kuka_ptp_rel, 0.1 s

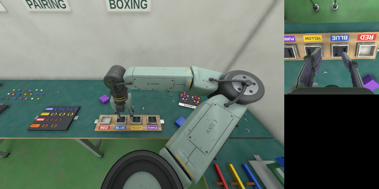R joints 56 108 -74 138 -66 87 85, 517 91 65, 0 0 -100, 3 100 0, 57. Torso joints 574. Base. Head 0 45. Camera 237 0 506, 71 0 -71, 0 -100 0

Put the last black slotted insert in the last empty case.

PTP_REL {A1 4.58, A2 -1.19, A3 1.29, A4 0.45, A5 0.42, A6 1.59, A7 -2.71}
GRIP(58.7)
